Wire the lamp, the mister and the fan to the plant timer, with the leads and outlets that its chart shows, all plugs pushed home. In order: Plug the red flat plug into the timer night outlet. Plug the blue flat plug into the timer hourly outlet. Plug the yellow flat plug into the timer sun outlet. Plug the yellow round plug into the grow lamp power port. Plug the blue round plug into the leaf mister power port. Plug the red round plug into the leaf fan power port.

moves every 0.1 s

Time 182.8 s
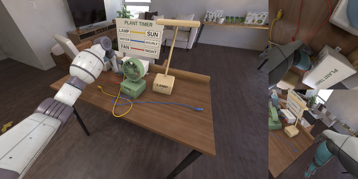C542 R607534314500600500507500600119t521486652i530630654m506630655e671546222 L487603433575541551520412542000t523433645i531410657m509446593e417593316

Lt500511505i500484500
Lt501512505i500483500
Lt500504502i500493499
Lt501498500i500501499
Lt501494498i500504499
Lt502491497i500504500
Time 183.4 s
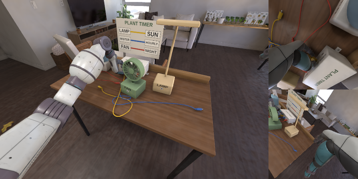C542 R607534314500600500507500600119t521486652i530630654m506630655e672546222 L487603432575542551520412542000t524440649i531396656m509446593e417593316

Lt500496498i499502499
Lt499500500i499500499
Lt498504500
Lt498504501
Lt499502501
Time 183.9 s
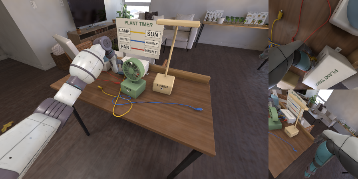C542 R607534314500600500507500600119t521486652i530630654m506630655e672546222 L487603432575542551520412542000t523439648i530397655m509446593e417593316

L499500500
L493499498t500499500
L487498496i500500499
L481497495
L477496493e481499494
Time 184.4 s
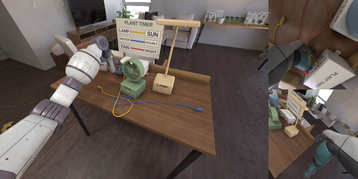C542 R607534314500600500507500600119t521486652i530630654m506630655e672546222 L481602431575542551520412542000t523439648i530397654m509446593e414594315

L471494486500502500500i500499500
L466491479502504500500
L465487475505509501500
L466483475507514501500
L467482474508517502500
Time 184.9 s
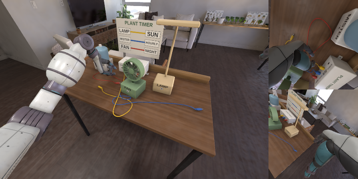C542 R607534314500600500507500600119t521486652i530630654m506630655e672546222 L465596419581539543527409532000t523439648i530396655m509446593e398595307

L468481475509518502500
L469480474509518502500
L470479474509518501500
L471478474509518501500
L471479474508518502500e469488484
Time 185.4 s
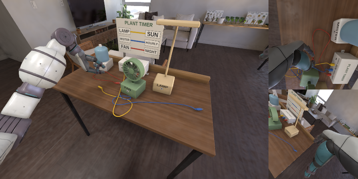C542 R607534314500600500507500600119t521486652i530630654m506630655e672546222 L449585405590537522537407506000t523439648i530396655m509446593e383593298

L471479474509517502500e462479481
L472479473509517502500e463479480
L472479472509517501500e470484481
L472480472508517501500e470483480
L473481472508517501500e468478478
